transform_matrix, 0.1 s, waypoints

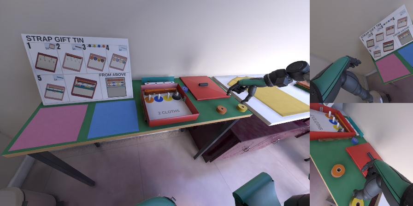R 416 -632 75, 0 0 -100, 96 29 0, 41, tips 15 8 124, 15 85 125, 6 43 74, -10 40 66, -22 39 59. L 462 330 349, 0 0 -100, -100 0 0, 96, tips 15 12 123, 21 -106 124, 4 -106 125, -13 -107 122, -28 -104 102. Base. Head -22 30. Camera 190 -34 398, 65 -33 -68, -37 -93 9
right matrix: -0.291 0.957 0.000 0.416 0.957 0.291 0.004 -0.632 0.004 0.001 -1.000 0.075; gripper: 0.041; thumb: 0.015 0.008 0.124; index: 0.015 0.085 0.125; middle: 0.006 0.043 0.074; ring: -0.010 0.040 0.066; little: -0.022 0.039 0.059
left matrix: 0.000 -1.000 0.002 0.462 -1.000 0.000 -0.001 0.330 0.001 -0.002 -1.000 0.349; gripper: 0.096; thumb: 0.015 0.012 0.123; index: 0.021 -0.106 0.124; middle: 0.004 -0.106 0.125; ring: -0.013 -0.107 0.122; little: -0.028 -0.104 0.102
base: 0.000 0.000 0.000
head: -0.388 0.530

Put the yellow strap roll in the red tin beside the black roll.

right matrix: -0.335 0.942 -0.003 0.385 0.942 0.335 -0.002 -0.683 -0.001 -0.003 -1.000 0.070; gripper: 0.040; thumb: 0.015 0.009 0.124; index: 0.015 0.084 0.125; middle: 0.007 0.043 0.073; little: -0.021 0.039 0.059
left matrix: 0.000 -1.000 -0.001 0.461 -1.000 0.000 0.000 0.331 0.000 0.001 -1.000 0.350
head: -0.382 0.526
